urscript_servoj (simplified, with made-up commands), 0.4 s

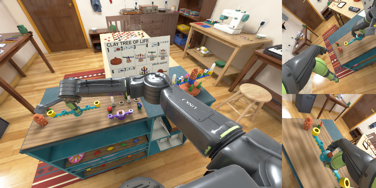R joints 83 -7 -89 69 53 -65 53, 524 189 80, 2 -1 -100, 86 50 1, 34, tips 15 22 125, 24 71 126, 6 71 125, -10 40 57, -21 40 52. L joints 114 93 -83 123 87 -84 30, 377 400 265, 1 0 -100, -100 0 -1, 96, tips 15 12 123, 21 -106 124, 4 -106 125, -13 -107 122, -28 -104 102. Torso joints 345. Base. Camera 100 -20 536, 67 -21 -71, -30 -95 0
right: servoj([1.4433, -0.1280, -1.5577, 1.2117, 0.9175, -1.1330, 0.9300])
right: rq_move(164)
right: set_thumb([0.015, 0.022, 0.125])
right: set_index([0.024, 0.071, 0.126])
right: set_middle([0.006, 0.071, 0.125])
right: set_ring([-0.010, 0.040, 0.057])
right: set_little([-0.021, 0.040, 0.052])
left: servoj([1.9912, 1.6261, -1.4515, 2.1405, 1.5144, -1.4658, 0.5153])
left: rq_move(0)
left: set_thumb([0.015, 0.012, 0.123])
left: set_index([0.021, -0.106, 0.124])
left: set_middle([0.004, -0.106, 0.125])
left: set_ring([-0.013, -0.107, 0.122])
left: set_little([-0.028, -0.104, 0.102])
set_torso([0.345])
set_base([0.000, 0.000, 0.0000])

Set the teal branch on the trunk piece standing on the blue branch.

right: servoj([1.4999, 0.2086, -1.4770, 1.5389, 1.0152, -1.2039, 0.8525])
right: rq_move(205)
right: set_thumb([0.017, 0.048, 0.117])
right: set_index([0.022, 0.057, 0.122])
right: set_middle([0.006, 0.059, 0.121])
right: set_ring([-0.010, 0.043, 0.056])
right: set_little([-0.021, 0.042, 0.051])
left: servoj([1.9879, 1.6307, -1.4550, 2.1432, 1.5125, -1.4608, 0.5139])
set_torso([0.346])
